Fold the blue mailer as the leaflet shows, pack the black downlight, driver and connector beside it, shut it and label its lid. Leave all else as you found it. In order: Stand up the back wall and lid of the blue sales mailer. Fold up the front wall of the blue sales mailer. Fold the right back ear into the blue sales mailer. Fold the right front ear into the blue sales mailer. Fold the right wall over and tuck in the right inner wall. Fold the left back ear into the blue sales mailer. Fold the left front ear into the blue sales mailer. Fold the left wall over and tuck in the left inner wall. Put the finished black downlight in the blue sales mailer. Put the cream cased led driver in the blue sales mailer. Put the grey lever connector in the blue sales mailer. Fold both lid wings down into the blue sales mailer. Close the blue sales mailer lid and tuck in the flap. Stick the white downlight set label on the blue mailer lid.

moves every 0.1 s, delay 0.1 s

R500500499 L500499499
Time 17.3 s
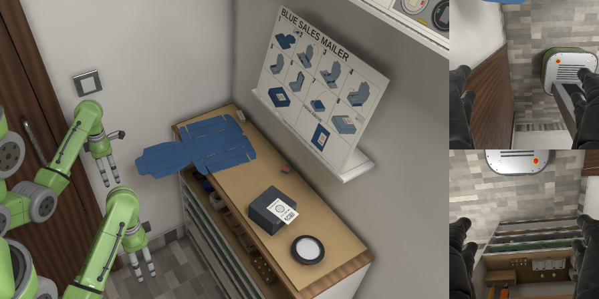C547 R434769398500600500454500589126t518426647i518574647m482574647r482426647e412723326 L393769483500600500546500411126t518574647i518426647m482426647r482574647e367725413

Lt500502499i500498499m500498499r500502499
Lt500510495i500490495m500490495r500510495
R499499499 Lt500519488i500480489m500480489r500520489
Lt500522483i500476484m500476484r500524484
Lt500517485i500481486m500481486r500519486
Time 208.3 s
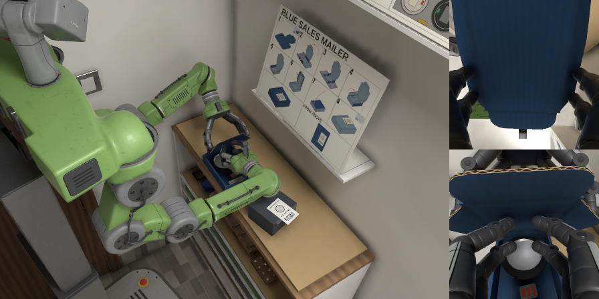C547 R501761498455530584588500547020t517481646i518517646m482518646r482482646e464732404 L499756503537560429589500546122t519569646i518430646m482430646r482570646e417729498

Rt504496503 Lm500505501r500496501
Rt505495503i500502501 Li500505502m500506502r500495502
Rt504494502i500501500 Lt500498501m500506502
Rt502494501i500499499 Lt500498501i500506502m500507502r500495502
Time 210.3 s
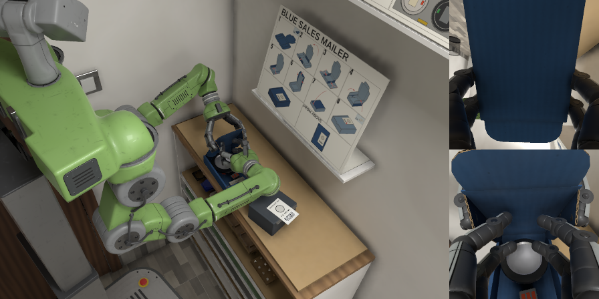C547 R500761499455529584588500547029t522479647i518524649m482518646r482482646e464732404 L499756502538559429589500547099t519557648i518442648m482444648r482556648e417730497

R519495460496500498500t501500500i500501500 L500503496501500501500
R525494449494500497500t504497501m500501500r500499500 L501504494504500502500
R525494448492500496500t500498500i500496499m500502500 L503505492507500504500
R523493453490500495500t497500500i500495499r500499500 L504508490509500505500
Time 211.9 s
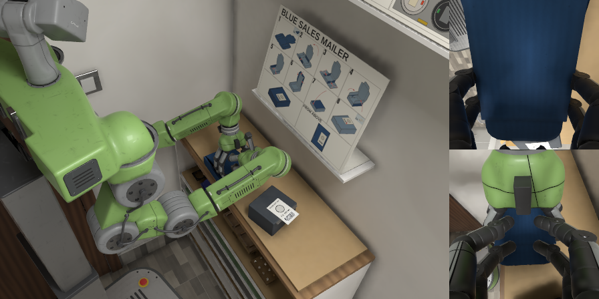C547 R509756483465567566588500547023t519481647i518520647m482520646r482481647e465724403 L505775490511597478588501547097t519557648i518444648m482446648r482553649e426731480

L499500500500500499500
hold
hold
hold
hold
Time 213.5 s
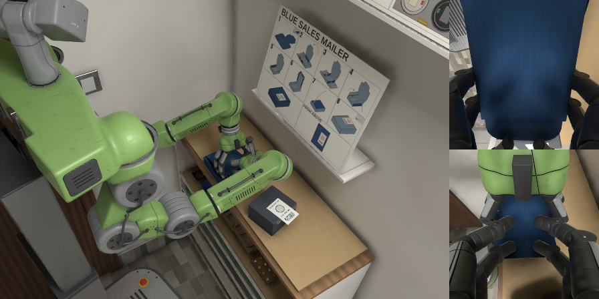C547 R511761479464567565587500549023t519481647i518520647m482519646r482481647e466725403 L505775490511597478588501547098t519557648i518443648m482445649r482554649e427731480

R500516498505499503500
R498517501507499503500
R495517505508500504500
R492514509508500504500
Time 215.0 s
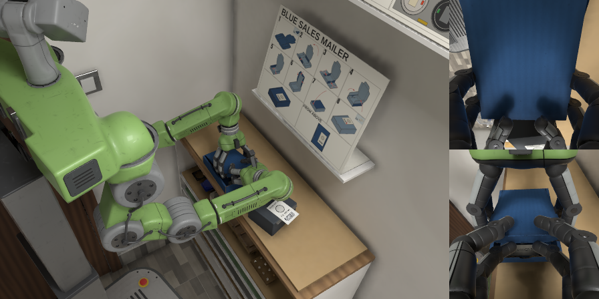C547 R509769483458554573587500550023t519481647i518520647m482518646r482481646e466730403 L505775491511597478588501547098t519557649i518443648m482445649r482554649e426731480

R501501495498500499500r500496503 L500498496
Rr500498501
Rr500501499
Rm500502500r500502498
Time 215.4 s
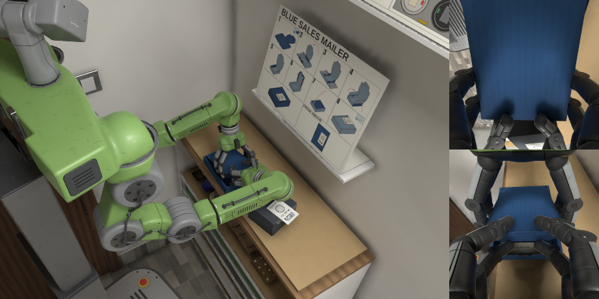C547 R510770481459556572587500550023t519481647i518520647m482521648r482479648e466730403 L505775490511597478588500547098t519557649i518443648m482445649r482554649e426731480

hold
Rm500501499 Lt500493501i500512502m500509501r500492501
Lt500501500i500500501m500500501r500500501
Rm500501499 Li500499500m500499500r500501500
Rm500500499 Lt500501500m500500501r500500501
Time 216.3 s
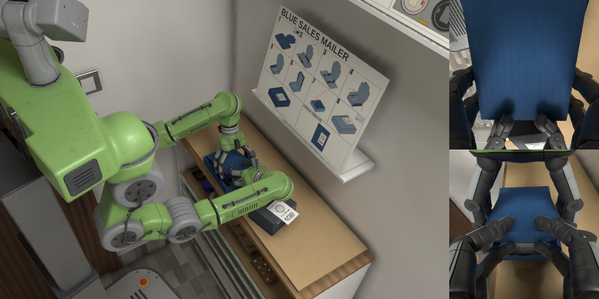C547 R510770482459555572587500550023t519481647i518520647m482521646r482480646e466730403 L505775490511597478588500547108t519562648i518438649m482439649r482561649e426731480

R498499500 Lm500479493r500521493
Li500492497m500490496r500511496
Rm500499500 Li500499500m500500499r500501499
Lr500496501
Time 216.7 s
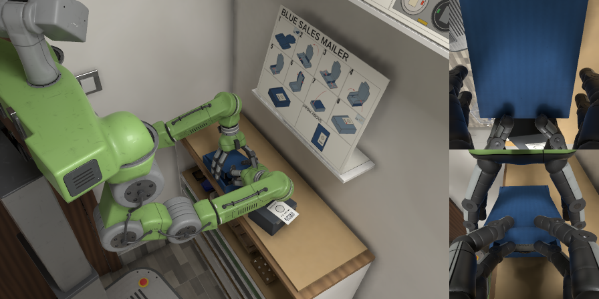C547 R510770481459555572587500550023t519481647i518520647m482521646r482480646e466730403 L505775490511597478588500547126t519577645i518422645m482420644r482580644e426731480

Lm500502501
Rm500499501
L496501504499499499500
L491503513496499498500
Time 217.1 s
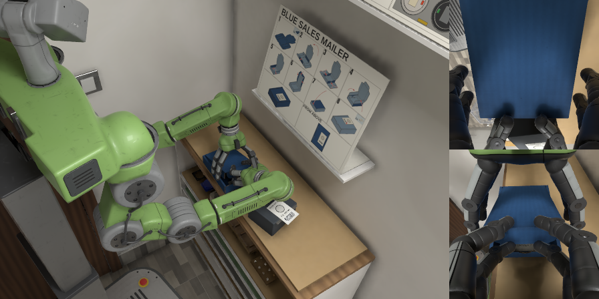C547 R510770481459555572587500550023t519481647i518520647m482520647r482480646e466730403 L505775490512597478588500547126t519577645i518423645m482423645r482576645e426731480

Rm500499500 L488506519494498497500
L488509521493498496500
L488513519492499496500
L488514518492499496500
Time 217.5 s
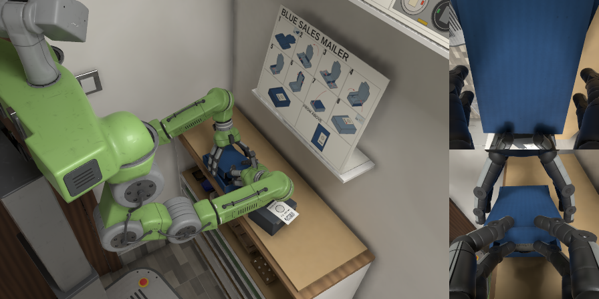C547 R510770482459555572587500550023t519481647i518520647m482519647r482480646e466730403 L501778497516594470587500549126t519577645i518423645m482423645r482576645e422733483

L489515517493499496500
L490516516493499496500
Rm500499499 L492514512494500496500
L495507506
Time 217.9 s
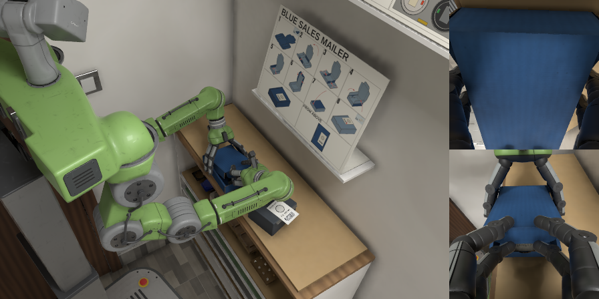C547 R510770482459555572587500550023t519481647i518520647m482519647r482480646e466730403 L497785503522589461587501550126t519577645i518423645m482423645r482576645e418736488

hold
Lt499499500i500501500
hold
Li500502500
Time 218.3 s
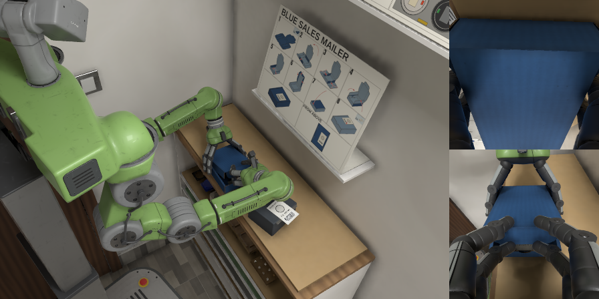C547 R510770482459555572587500550023t519481647i518520647m482519646r482480646e466730403 L497786504523588459587500549126t518577645i518423645m482423645r482576645e417737489

Rm500501501 Lt500499501
Li500499500m500506501r500495501
Li500498499r500491501
Li500498499m500504501
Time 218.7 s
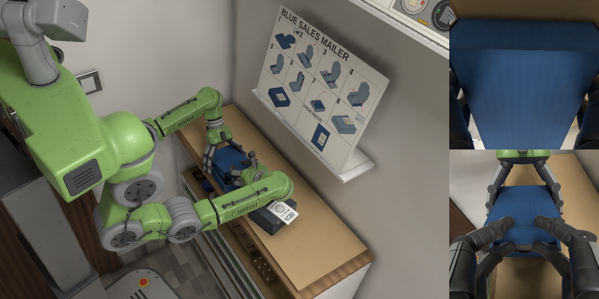C547 R510770482458555572587500550023t519481647i518520647m482518646r482480646e466730403 L497786504523588459587500549126t518577645i518423645m482427646r482573646e417737489

Lt500497501i500501500m500503500r500497500
Rm500502500 Lt500491503i500510504m500511503r500491503
Lt500485505i500521507m500521505r500480505
Lt500481505i500527507m500528505r500471505
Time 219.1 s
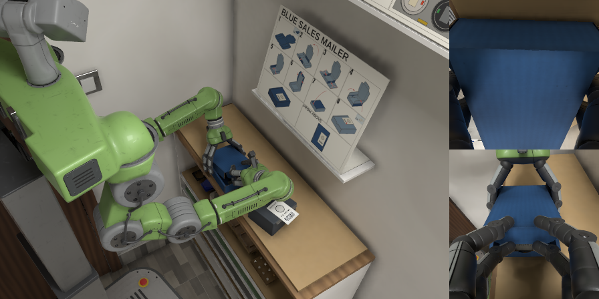C547 R510770482458555572587500550023t519481647i518520647m482519646r482480646e466730403 L497786504523588459587500549126t518572647i518427646m482431647r482568647e417737489

Rm500502501 Li500523506m500528505
Rm500502501 Li500521505r500472504
Lm500529504r500472504
hold
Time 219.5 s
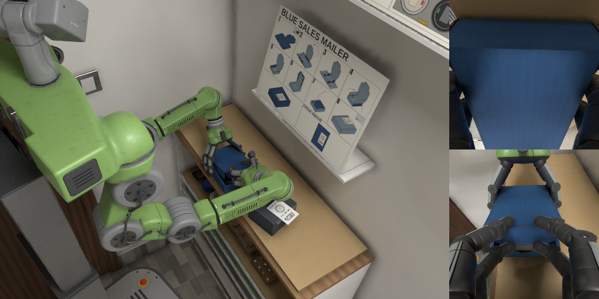C547 R510770482459555572587500550023t519481647i518520647m482520647r482480646e466730403 L497786504523589459587500549125t518570647i518429647m482432647r482567647e417737489

hold
R498505501
R498510501499500499500
R498512501498500499500
R498510501497500498500
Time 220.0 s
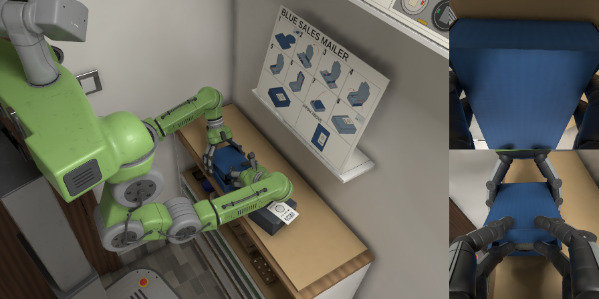C547 R510773482459557571587500550023t519481647i518520647m482520647r482480646e466730403 L497786504523588459587500549125t518570647i518430647m482432647r482567647e417736489

R498509501495500497500 Li500519505m500528504r500471504
R498508501493500496500
R498506501491500495500
R498504500489500494500
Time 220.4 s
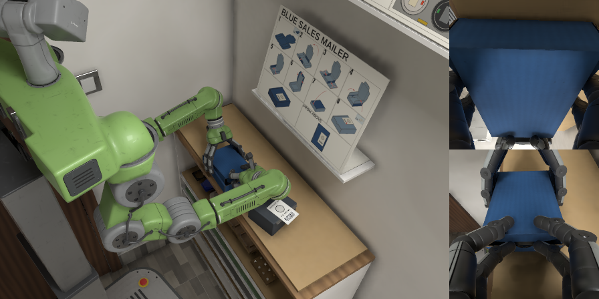C547 R510777482462565566587500550023t519481647i518520646m482520647r482480646e466731403 L497786504523588459587500549125t518570647i518429646m482432647r482567647e417737489

R499503500487500493500
R499502500486500492500e499499506
R499503501486500492500i500499500
R498504501486500492500m500499500
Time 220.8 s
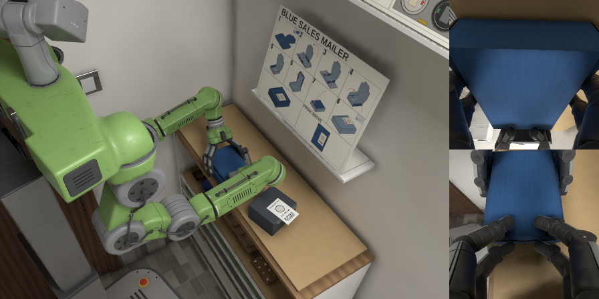C547 R510778482470580552587500549023t519481647i518519647m482520647r482480646e465730405 L497786504523588459587500549125t518570647i518429646m482432647r482567647e417737489

R498505501486499492500
R498505501486500492500
R498505502486500492500
R497505502487500493500
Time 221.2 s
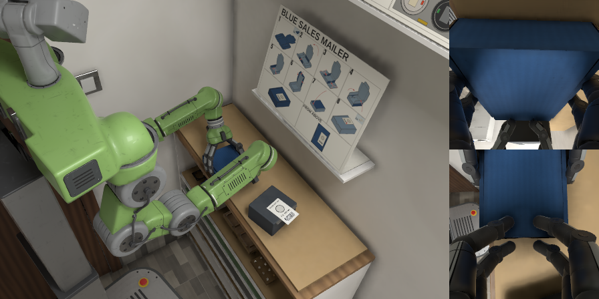C547 R510781482480591535587500550022t519481647i518519646m482520647r482480646e464728409 L497786504523588459587500549125t518570647i518429646m482432647r482567647e417737489

R498503501492500495500i500501500
R499501500497500498500
hold
hold
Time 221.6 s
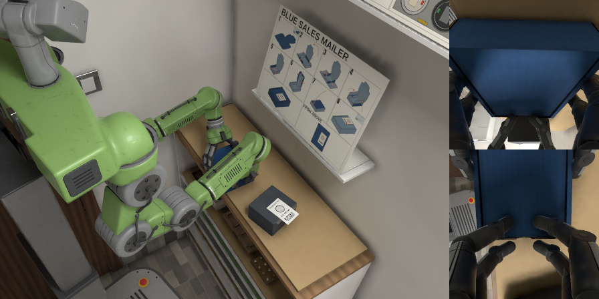C547 R509782482484594529587500550022t519481647i518519646m482520647r482480646e464728410 L497786504523588459587500549125t518570647i518429646m482432647r482567647e417737489

R499490496500501502500t499498500i500503501m500502500r500499501 Lt500490503i500514504m500521504r500478504
R497479493500503504500 Lt500497501i500505502m500507502r500493502
R493474489500508510500t500498500i500502500m500501500r500499500 Lt500501500i500500501m500499500r500501500
R488477487499513516500 L499498500t500501500i500499500m500499500r500501500
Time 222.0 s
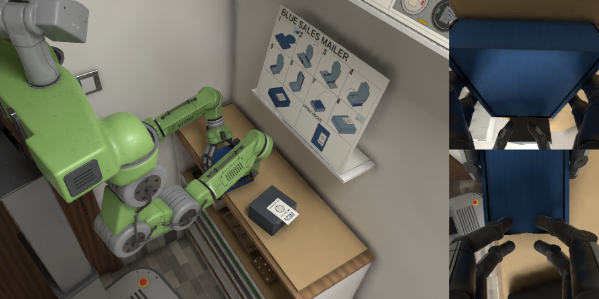C547 R509777480481594529588503547026t518479647i518521647m482521647r482479647e464726410 L497786504523588459587500549126t518572647i518428646m482431647r482568647e417737489

R487480486499517522500e505489496 L498488501t500501501i500500501m500499501r500501501
R486483486499519526500e507492496 L497475504t500501501i500500501m500498501r500502501e501495501
R489484488499521529500i500499500 L494468509t500503499i500498499m500496499r500505499
R491486490498523531500e512496497 L491468514501500501500i500498499m500496498r500506498
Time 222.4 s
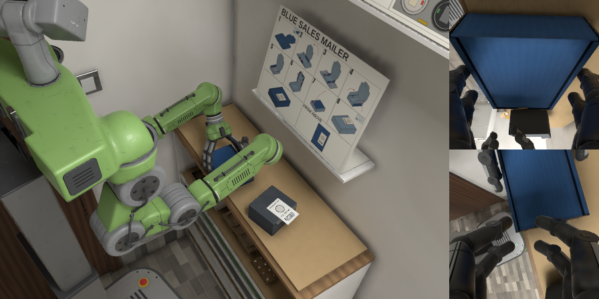C547 R503768475457583536590537521027t518478647i518522647m482521647r482479647e466720407 L496778506523588460587500550126t518575647i518425646m482427647r482571647e417736489

R497486493497523533500e517496499 L490468517502500502500e503491506
R502488496497522533500 L492470519503500502500m500498499
R509488500497521533500 L498476523507500504500
R514487503497520534500e528492503 L504482525509500506500
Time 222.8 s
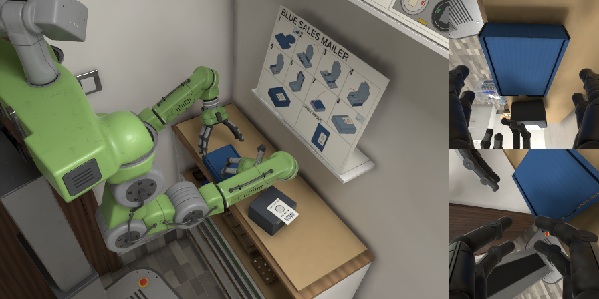C547 R502763473439563548570571495026t518478647i518521647m482521647r482479647e471718407 L492768513522590463587500550126t518576646i518424645m482424646r482576646e418733492

R520487507497520534500e531504504 L505490517507500504500e514483506
R523488509497518532500e529511504 Le505490502
R515492506498511521500e519508502
hold
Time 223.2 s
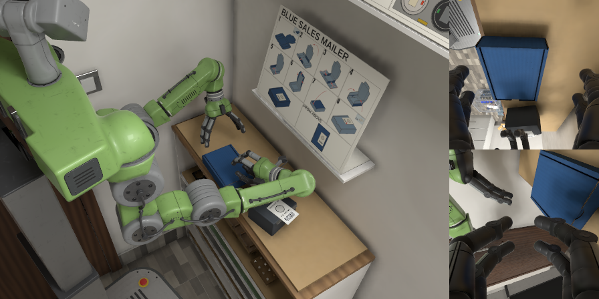C547 R511757477430536562527593477026t518478647i518521647m482521647r482479647e483718408 L494765519517594470587500550126t518577646i518424645m482424646r482576646e422726495

R498498500
R497499500500501499500
hold
hold
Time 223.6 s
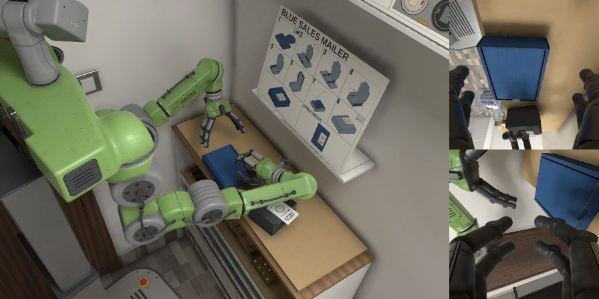C547 R511757477431534564525594477026t518478647i518521647m482521647r482479647e484719408 L494765519517594470587500550126t518577646i518424645m482424646r482576646e422727495

hold
hold
L497499500
L496499501 B500499499
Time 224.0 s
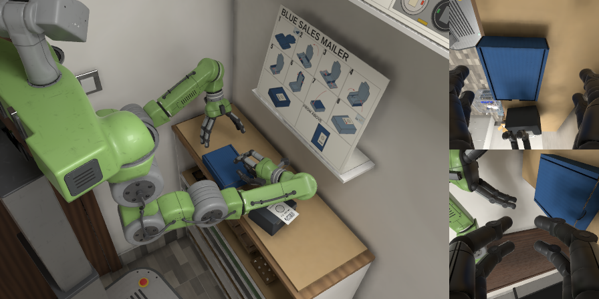C547 R511757477431534564525594477026t518478647i518521647m482521647r482479647e484719408 L494765519517594470587500550126t518577646i518424645m482424646r482576646e422727495

L494499503 B501497498
L493499505 B501495496
L491500507500499500500 B501494495
L490500508 B500492494
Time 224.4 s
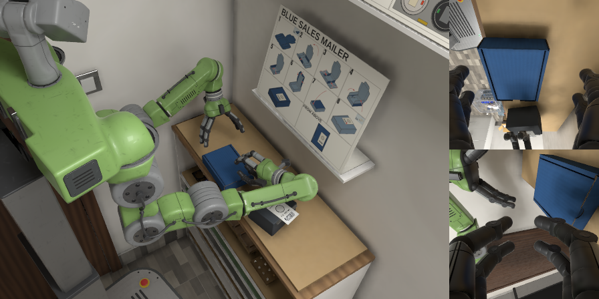C547 R512757476432534564525594476026t518478647i518521647m482521647r482479647e485719407 L494765519517594470587500549126t518577646i518424645m482424646r482576646e422727494

L487499510500498501500 B501491493
L484499511 B501490492
L483499512500498500500 B502489491
L481500515500498500500 B501487490
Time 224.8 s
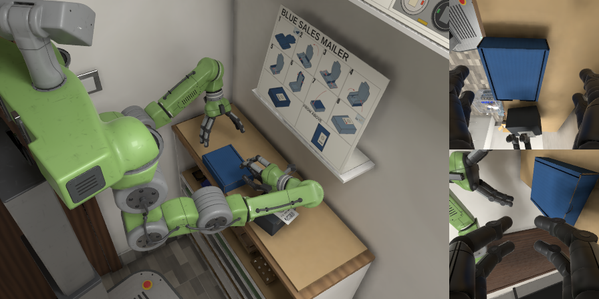C547 R517757471433534566524594476026t518478647i518521647m482521647r482479647e487719403 L493765519517594470587501550126t518577646i518424645m482424646r482576646e424727493

L480499516501498500500 B502486489
L479500516500498500500 B502485488
L478499517500497500500 B502484487
L477499518 B501484487
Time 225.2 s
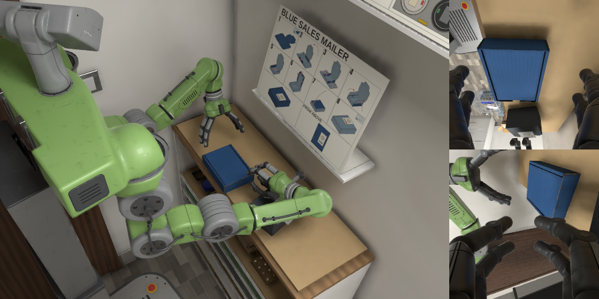C547 R524757462435534568523594475026t518478647i518521647m482521647r482479647e492719395 L493765519517594470587500550126t518577646i518424645m482424646r482576646e427728489

L476499519500498500500 B501484486
L475499520500497500500 B502483486
L475500520500497501500 B502482486
L476500520500497501500 B502482486
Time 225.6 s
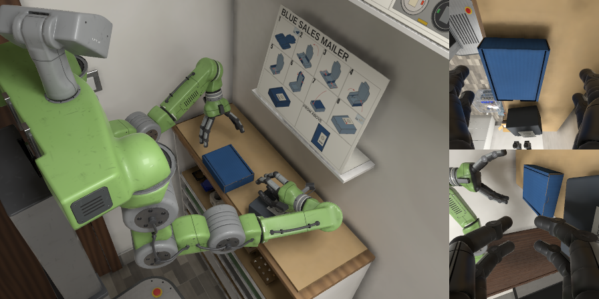C547 R531757452438534571522594474026t518478647i518521647m482521647r482479647e497719387 L493765519517594470587500550126t518577646i518424645m482424646r482576646e430727486

L476500520500497500500 B502483486
L475499519500497500500 B502483486
L475499519501498500500 B502483486
L476499519500498500500 B502483486
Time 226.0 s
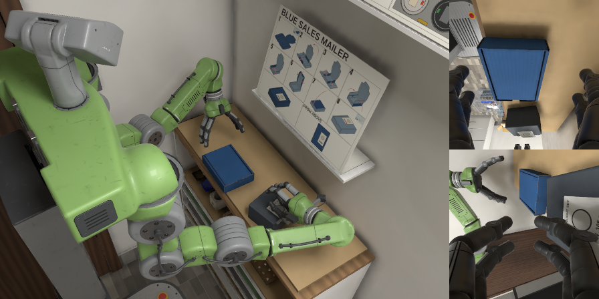C547 R537757444441534573521594473026t518478647i518521647m482521647r482479647e500719380 L493765519517594470587500550126t518577646i518424645m482424646r482576646e432727483

L477499518500497500500 B502484487
L478499518 B502485488
L480500516501498501500 B502485489
L481500516501498501500 B501486489
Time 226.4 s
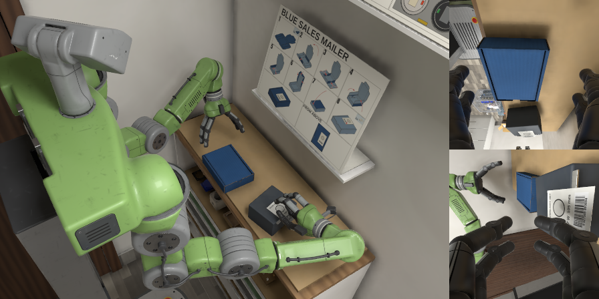C547 R543757434443534575520594473026t518478647i518521647m482521647r482479647e504719372 L493765519517594470587500550126t518577646i518424645m482424646r482576646e436726479

L482500514500498500500 B501487490
L483498512500498500500 B501489491
L485499511500498500500 B501490492
L488499510 B501492493
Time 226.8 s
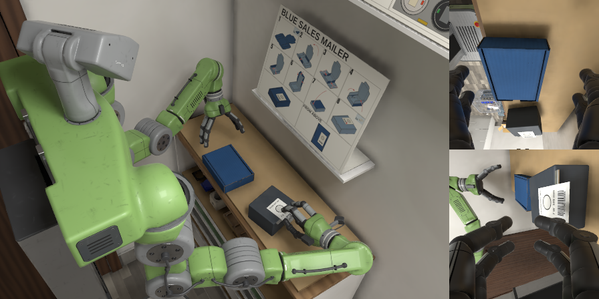C547 R548757426446534577519594472026t518478647i518521647m482521647r482479647e507719364 L494765519517594471587500550126t518577646i518424645m482424646r482576646e440725476

L490500508500499500500 B501493494
L492499506 B501495496
L493500505 B501496497
hold
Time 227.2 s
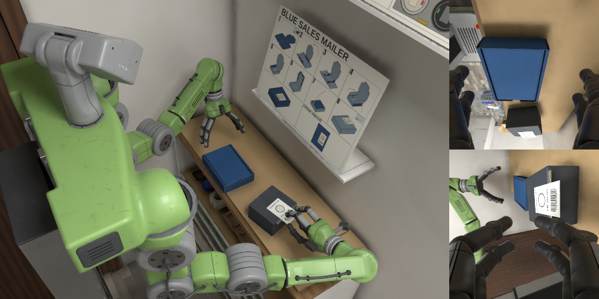C547 R550757423447534577519594472026t518478647i518521647m482521647r482479647e508719362 L494765519517594470587500550126t518577646i518424645m482424646r482576646e441724475

L497499501
hold
hold
hold
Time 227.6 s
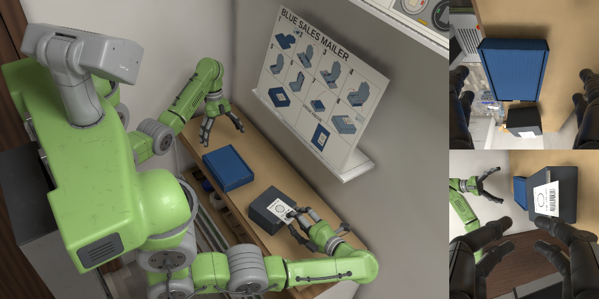C547 R550757423447534578519594472026t518478647i518521647m482521647r482479647e509719361 L493765519517594470587500549126t518577646i518424645m482424646r482576646e441724475

hold
R501501500500499500500
R509511505500494500500
R517521511500489500500
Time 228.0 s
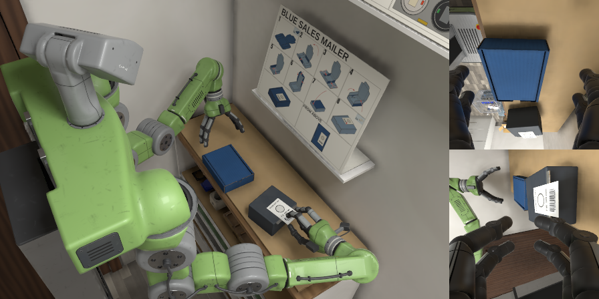C547 R550758423446534577519594472026t518478647i518521647m482521647r482479647e509719361 L493765519517594470587500549126t518577646i518424645m482424646r482576646e441724475

R516524514500489500500
R509522514500491499500
R501519513500494499500
R497515513500496499500
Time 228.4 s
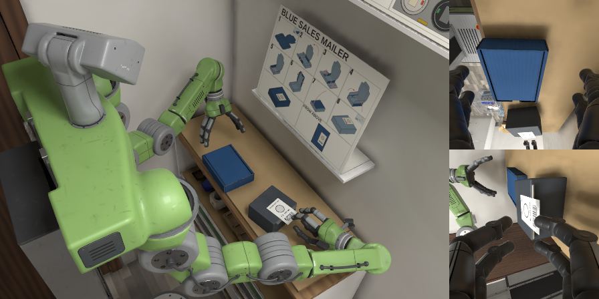C547 R556767429434533568523594476026t518478647i518521647m482521647r482479647e525717368 L494765519517594470587500549126t518577646i518424645m482424646r482576646e441724475

R493512512499498499500
R490509512e493517506 Le501499502
R489506511500500499500e488517504
R489502509e489511503
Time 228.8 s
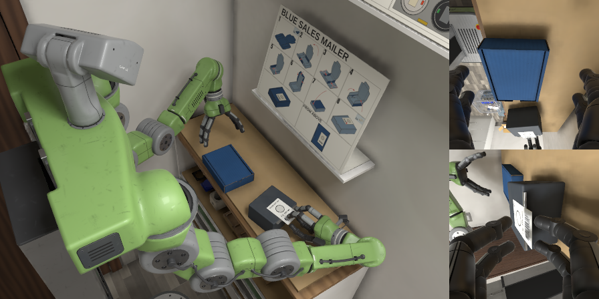C547 R552773434432534566524594476026t518478647i518521647m482521647r482479647e526722372 L493765519517594470587500549126t518577646i518424645m482424646r482576646e441724475

R493499506e495502502
R496500501500500500500e498501501
Re501500501
hold
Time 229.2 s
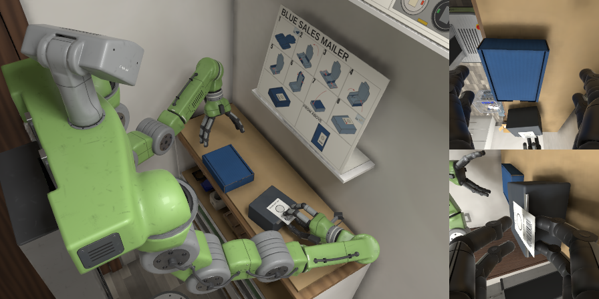C547 R550773436432534565524594476026t518478647i518521647m482521647r482479647e524723372 L493765519517594470587500549126t518577646i518424645m482424646r482576646e441723475

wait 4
R499499498
hold
hold
hold
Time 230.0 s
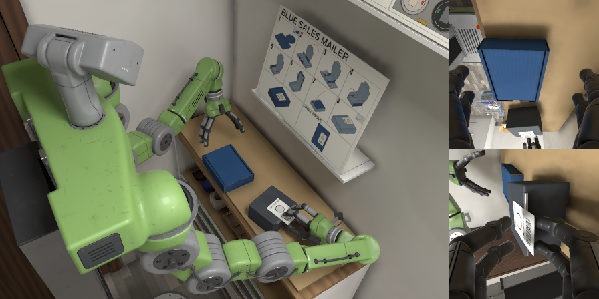C547 R550773436433534566524594476026t518478647i518521647m482521647r482479647e524723372 L493765519517594470587500549126t518577646i518424645m482424646r482576646e441723475

Rt500506500i500495500m500494500r500505500
hold
R500499499t500506500i500495500m500494500r500505500
Rt500506500i500495500m500494500r500505500
Rt500506500i500495500m500494500r500505500
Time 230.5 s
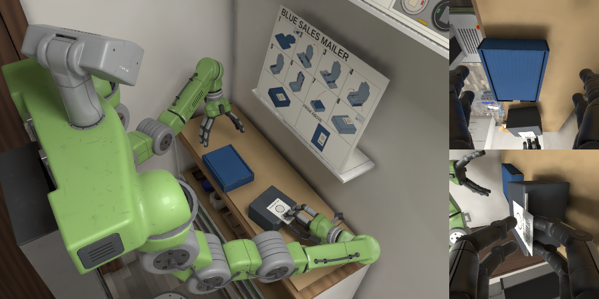C547 R551773436433534566524594476013t518486647i518515647m482514647r482485647e524723372 L493765519517594470587500549126t518577646i518424645m482424646r482576646e441723475

R498500499t500506500i500495500m500494500r500505500
Rt500506500i500495500m500494500r500505500
Rt500506500i500495500m500494500r500505500
Ri500495500r500505500
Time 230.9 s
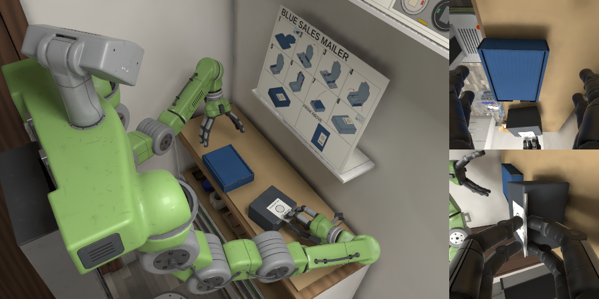C547 R551773436433534566524594476001t518493647i518510647m482508647r482490647e524723372 L493765519517594470587500549126t518577646i518424645m482424646r482576646e441723475

Ri500495500r500505500
Rt500508496i500490495m500489494r500510495
Rt500520488i500473483m500471482r500526484
Rt500530479i500460469m500458467r500539470
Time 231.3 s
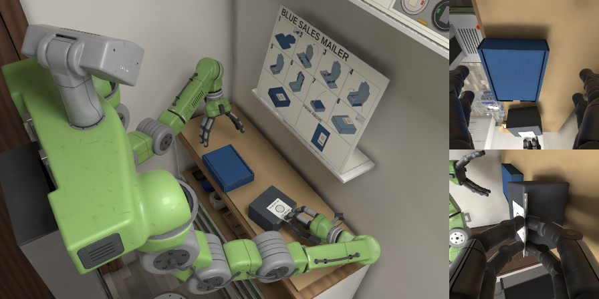C547 R551773436432534566524594476000t518495647i518507647m482506647r482493646e524723372 L493765519517594470587500549126t518577646i518424645m482424646r482576646e441723475

Rt500532477i500458466m500457464r500541467
Rr500540468
R500499498t500530478i500459467
hold
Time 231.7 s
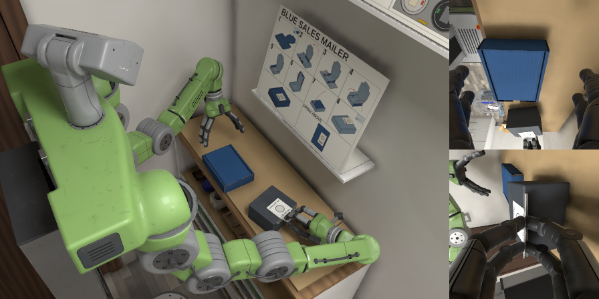C547 R550773436432534566524594477000t519497646i518506646m482504646r482495645e524723372 L493765519517594470587500549126t518577646i518424645m482424646r482576646e441723475

R500500498
R501500497
hold
hold
